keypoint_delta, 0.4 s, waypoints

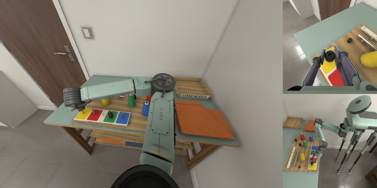R -388 433 403, -48 73 49, 70 -2 71, 28. Base. Camera 1311, 0 64 77, 100 0 0

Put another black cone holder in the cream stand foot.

R500545500503500502496500496 B500500500
